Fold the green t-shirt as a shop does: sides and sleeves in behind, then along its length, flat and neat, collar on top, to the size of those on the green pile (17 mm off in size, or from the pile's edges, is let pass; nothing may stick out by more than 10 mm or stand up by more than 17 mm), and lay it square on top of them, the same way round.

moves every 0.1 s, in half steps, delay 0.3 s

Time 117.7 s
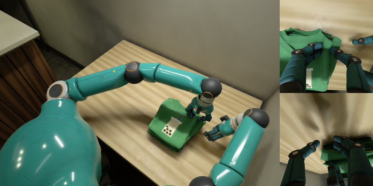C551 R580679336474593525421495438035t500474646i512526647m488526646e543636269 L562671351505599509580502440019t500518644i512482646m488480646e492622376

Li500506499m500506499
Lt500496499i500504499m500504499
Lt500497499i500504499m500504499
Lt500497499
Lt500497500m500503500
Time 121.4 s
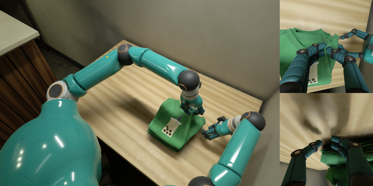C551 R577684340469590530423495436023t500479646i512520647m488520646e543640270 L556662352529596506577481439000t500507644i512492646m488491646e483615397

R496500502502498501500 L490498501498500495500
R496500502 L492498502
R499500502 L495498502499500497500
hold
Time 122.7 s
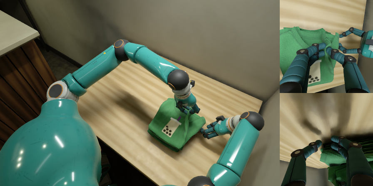C551 R576684342468589532424496435023t500479646i512520647m488520646e543640270 L552661353536593505575474439000t500507644i512492646m488491646e479614403

R495488504501500503500
R495486504502500504500
R495486504
R494486503502500504500
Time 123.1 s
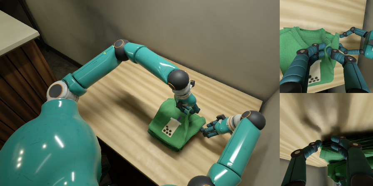C551 R575682342466588533424495435023t500479646i512520647m488520646e543640270 L552661353536593505575474439000t500507644i512492646m488491646e479614403

R493486505502500504500
R494486506502500504500
R492486507504498505500
R492486507
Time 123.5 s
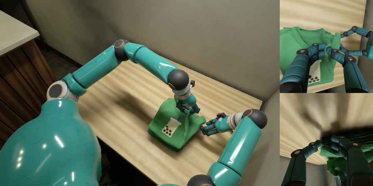C551 R574678343464587535424494435023t500479646i512520647m488520646e543639271 L552661353536593505575474439000t500507644i512492646m488491646e479614403

R493488505502500504500
R493490505502500504500
R493492505502500504500
R492492507
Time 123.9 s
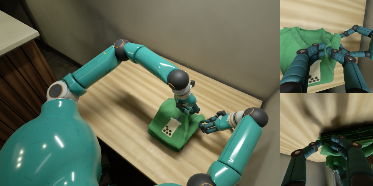C551 R572675345461585536425494435023t500479646i512520647m488520646e543638271 L552661353536593505575475439000t500507644i512492646m488491646e479614403

R492494507502500501500
R493494505502500501500
R494496503
R496498502
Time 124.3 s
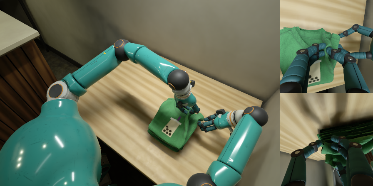C551 R571674346460583537425493435023t500479646i512520647m488520646e543638272 L552661353536593505575474439000t500507644i512492646m488491646e479614403

R499498502
hold
R500500500502500501500
hold
hold
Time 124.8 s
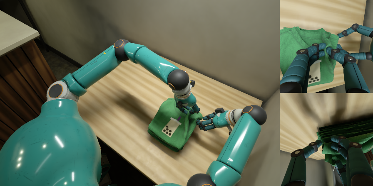C551 R570673347459583538425493435023t500479646i512520647m488520646e543638271 L552661353536593505575474439000t500507644i512492646m488491646e479614403

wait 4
R497498501
R496498502499500502500
R496496502
R496496502
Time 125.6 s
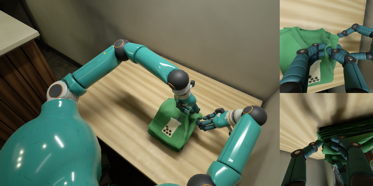C551 R570673347459583539425493435023t500479646i512520647m488520646e543638271 L552661353536593505575474439000t500507644i512492646m488491646e479614403

R495494504
R494494503499500502500e499490502
R493496505
R493496505501500503500
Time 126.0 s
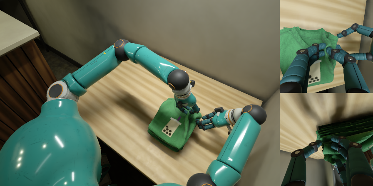C551 R569672347458582538425492435023t500479646i512520647m488520646e543638271 L552661353536593505575474439000t500507644i512492646m488491646e479614403

R491498504500498504500
R491500504
R490498506
R491500504501500503500
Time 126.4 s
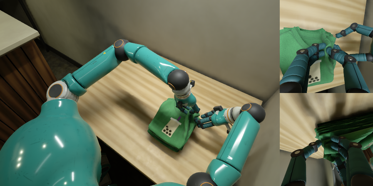C551 R567671348457582538425491434023t500479646i512520647m488520646e543637272 L552661353536593505575474439000t500507644i512492646m488491646e479614403

R494500503
R495502504
R495502504
R496504502
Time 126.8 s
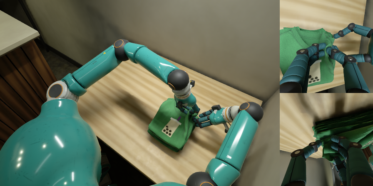C551 R565671349455581538426489434023t500479646i512520647m488520646e543637272 L552661353536593505575474439000t500507644i512492646m488491646e479614403

R497504501
R497504501
hold
hold
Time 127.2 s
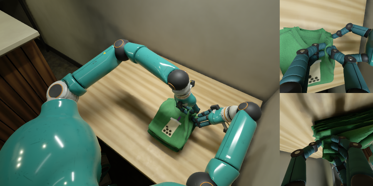C551 R564671350455581538426489434023t500479646i512520647m488520646e543638272 L552661353536593505575474439000t500507644i512492646m488491646e479614403

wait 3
L498500499
L497498501
R503500499 L496496500501500498500
R504500498 L496496500
R504498498498500499500 L496496500499500497500
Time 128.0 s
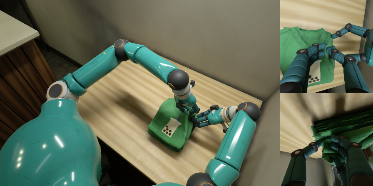C551 R564672350455581538426489434023t500479646i512520647m488520646e543638272 L552661352536593505575475439000t500507644i512492646m488491646e479614403

R504498498 L493496501499500497500
R504498498499500497500 L491496500
L491494500501500498500
R505498496 L491494500500500496500
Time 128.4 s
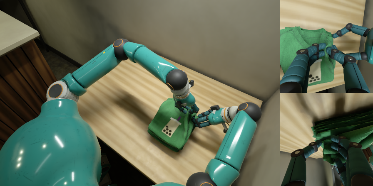C551 R565672349455581537426489434023t500479646i512520647m488520646e543638272 L551660353537593505575474439000t500507644i512492646m488491646e478614404

R505498496 L490496501
R505498496499500497500 L490496501499500497500
R505500496 L491496500501500498500e491488504
R505500496 L491496500502500497500
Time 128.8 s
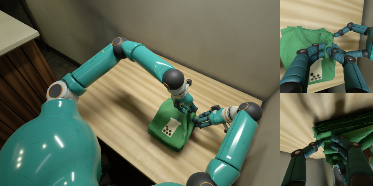C551 R565671349456582537426490434023t500479646i512520647m488520646e543637272 L549659352539592506574472439000t500507644i512492646m488491646e477613405

R505500496 L490498501
R505500498 L493498501
R503500499501500498500 L493498501499500497500
R503500499 L494498499
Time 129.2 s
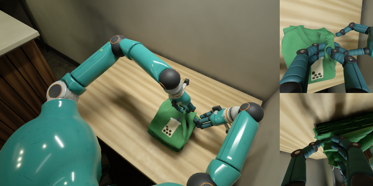C551 R566671348457582537425491434023t500479646i512520647m488520646e543637272 L547658353541591506574471439000t500507644i512492646m488491646e475611407

R504500498 L496498500
hold
hold
hold
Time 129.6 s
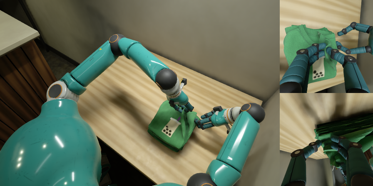C551 R567671347458583537425491434023t500479646i512520647m488520646e543637271 L545658353543590506573469439000t500507644i512492646m488491646e474611408

hold
R501500498498500499500
hold
R504500498
R507502495498500499500
R507504495
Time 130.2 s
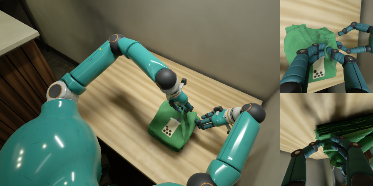C551 R568671347458583537425491434023t500479646i512520647m488520646e543637272 L545658353542590506573470439000t500507644i512492646m488491646e474611408

R507504495499502497500
R508504493
R508504493498500496500
R507504495
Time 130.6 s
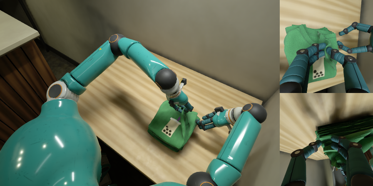C551 R569671346458583536425491434023t500479646i512520647m488520646e543637272 L545658353542590506573470439000t500507644i512492646m488491646e474611408

R506504497
R506506494498500499500
R505506496
R505504496499500497500
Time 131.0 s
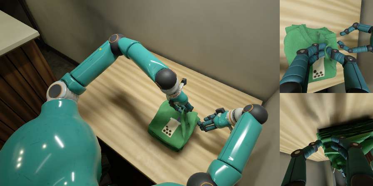C551 R571672345460585535425492435023t500479646i512520647m488520646e543637272 L545658353542590506573470439000t500507644i512492646m488491646e474611408

hold
R501502498
hold
hold
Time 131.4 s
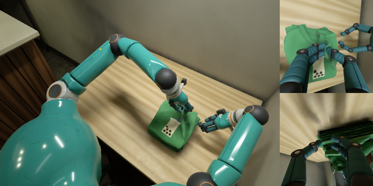C551 R572673344461585535425492435023t500479646i512520647m488520646e543637272 L545658353542590506573470439000t500507644i512492646m488491646e474611408

hold
R498496499
R498492496
R498488496498498499500
R496488495
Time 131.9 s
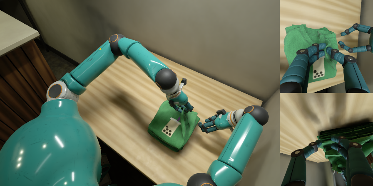C551 R572674344462586535425493435023t500479646i512520647m488520646e543637271 L545658353542590506573470439000t500507644i512492646m488491646e474611408

R491488495498496499500
R492486493
R490484494498496499500
R488484493498496499500e500484491
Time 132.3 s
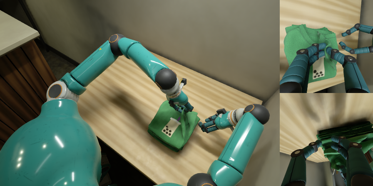C551 R571672343462586534425492434023t500479646i512520647m488520646e543636271 L545658353542590506573470439000t500507644i512492646m488491646e474611408

R487484495500496500500
R485486494500496500500
R481490494500494500500
R476490493500492500500
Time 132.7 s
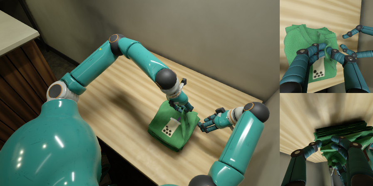C551 R569668342461587532427492432023t500479646i512520647m488520646e543634269 L545658353542590506573470439000t500507644i512492646m488491646e474611408

R472492496499492502500
R471492498499494502500
R474494501500496500500
R477496503500496500500
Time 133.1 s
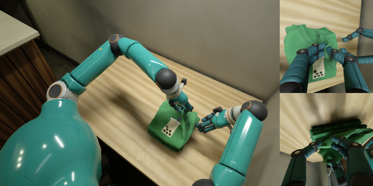C551 R565666341460587530430493429023t500479646i512520647m488520646e543633266 L545658353542590506573470439000t500507644i512492646m488491646e474611408

R483504506
R486512508
R492518507
R495520504
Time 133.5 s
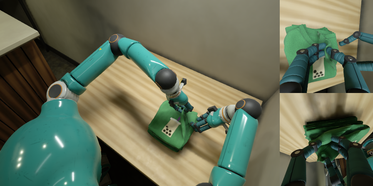C551 R559664341459587528433492426023t500479646i512520647m488520646e543633264 L545658353542590506573470439000t500507644i512492646m488491646e474611408

R499520502
R500518500
R500516500
R500514500
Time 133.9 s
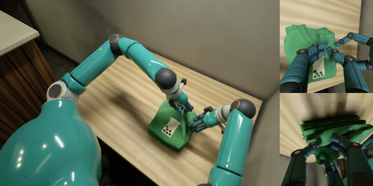C551 R557668342459587528433492426023t500479646i512520647m488520646e544635264 L545658353542590506573470439000t500507644i512492646m488491646e474611408

R500512500
R500508500
R500506500
hold
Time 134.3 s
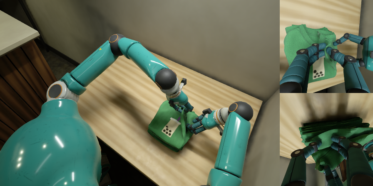C551 R557671342459587528433492426023t500479646i512520647m488520646e544637263 L545658353542590506573470439000t500507644i512492646m488491646e474611408

hold
Rt500499500
hold
R499502502
R495502504i500501501
R494502506
R493500505
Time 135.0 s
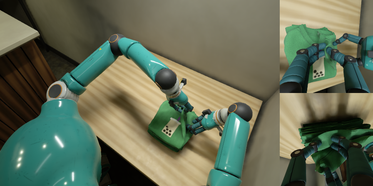C551 R557672342459587528433492426023t500479645i512520646m488520646e544637263 L545658353542590506573470439000t500507644i512492646m488491646e474611408

R493500505e500494500
R494500506e498494496
R496498502
R499496502
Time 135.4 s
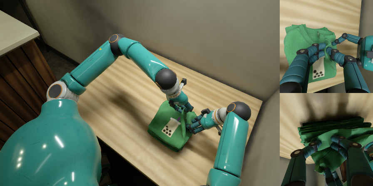C551 R556672343459587528433492426024t500479646i512519647m488520646e544637263 L545658353542590506573470439000t500507644i512492646m488491646e474611408

R500490500i500501500
R502486501
R503486499
R503486502
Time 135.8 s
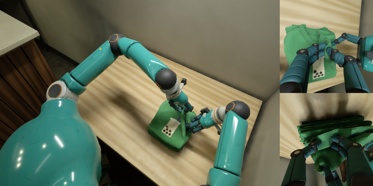C551 R555671343459587528433492426024t500479646i512520647m488520646e544636263 L545658353542590506573470439000t500507644i512492646m488491646e474610408

R506486506i500499500
R508488509
R511494513
R512500516
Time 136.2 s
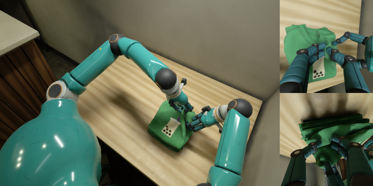C551 R556668343459587528433492426024t500479646i512521647m488520646e543635264 L545658353542590506573470439000t500507644i512492646m488491646e474610408

R509506517
R508510514
R506512510
R502512505
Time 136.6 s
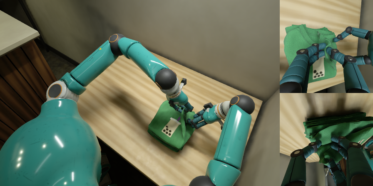C551 R558667346458587528433492426024t500479646i512520647m488520646e543634269 L545658353542590506573470439000t500507644i512492646m488491646e474610408

R499514502
R500514500
R500512500
R500510500
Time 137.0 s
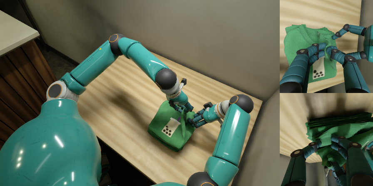C551 R559670348459587528433492426024t500479646i512520647m488520646e543635272 L545658353542590506573470439000t500507644i512492646m488491646e474610408

hold
hold
hold
R500494500
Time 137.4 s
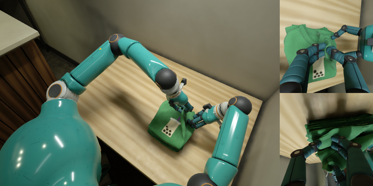C551 R559672348459587528433492426024t500479646i512520647m488520646e543636271 L545658353542590506573470439000t500507644i512492646m488491646e474610408

R503488499t500501500i500501500
R506484497
R509482492
R515484486501500498500
R523488481499502497500t500499500
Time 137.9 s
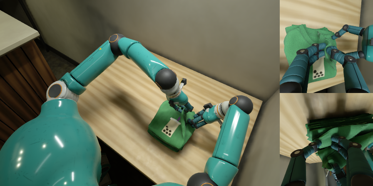C551 R559670348459587528433492426024t500479645i512520647m488520646e543636271 L545658353542590506573470439000t500507644i512492646m488491646e474610408

R530492476498502496500
R532494472497502494500i500499500e501482494
R532498472497502494500
R531500474497504494500
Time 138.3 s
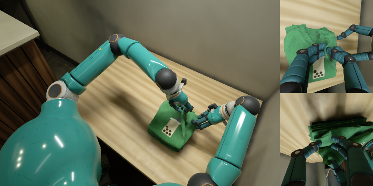C551 R563667345460587528432492427024t500479645i512521647m488520646e543634271 L545658353542590506573470439000t500507644i512492646m488491646e474610408

R527504476496504491500
R526508478496504491500
R523510481497504494500
R521510484497504494500
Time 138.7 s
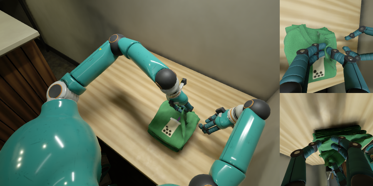C551 R570667339465590527431494428024t500479645i512520647m488520646e542632269 L545658353543590506573469439000t500507644i512492646m488491646e474611408

R516510488498502495500
R512508491498502496500
hold
R501500498
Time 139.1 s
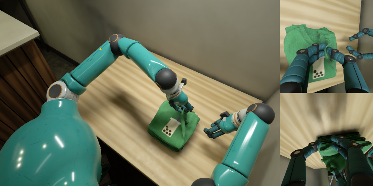C551 R575669335470592525429496430024t500479645i512520647m488520646e543632267 L545658353542590506573470439000t500507644i512492646m488491646e474611408

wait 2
L503500499
L504502500
L507504499501500503500
L509504500
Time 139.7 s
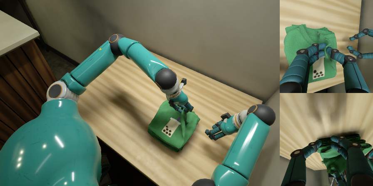C551 R576670334471593525428496431024t500478645i512520647m488520646e543632266 L545658353542590506573470439000t500507644i512492646m488491646e474611408

L510502499500500504500
L510504499500500504500
L512504500500500504500
L513504501500500504500
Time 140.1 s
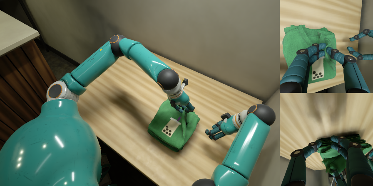C551 R576670334471593525428496431024t500478645i512520647m488520646e543632266 L547658353541591506574471439000t500507644i512492646m488491646e475611407

L516504500501500507500
L517506498501500507500
L517506498501500507500
L517506498501500507500
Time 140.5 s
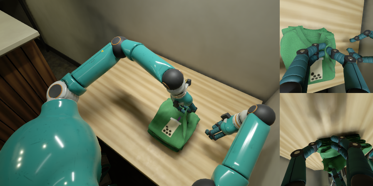C551 R576670334471593525428496431024t500479645i512520647m488520646e543632266 L549659353538592506575473439000t500507644i512492646m488491646e477612405

L519506499500500509500
L519508499500500509500
L519508499500500509500
L517506498501500510500
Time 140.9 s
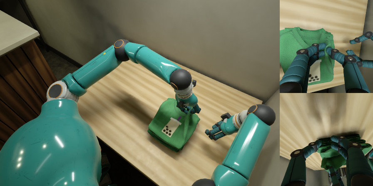C551 R576670334471593525428496431024t500479645i512520647m488520646e543632266 L553660352533594506576478439000t500507644i512492646m488491646e480613401

L518508496501500510500
L518508496502498508500
L517510498501498507500
L515510497501500507500
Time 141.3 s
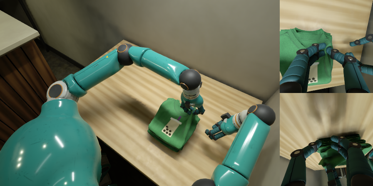C551 R576670334471593525428496431024t500479645i512520647m488520646e543632266 L557662352526596506577483439000t500507644i512492646m488491646e484615395

L513512498502500505500
L513510498502500505500
L511510497502500505500
L510510494502500505500
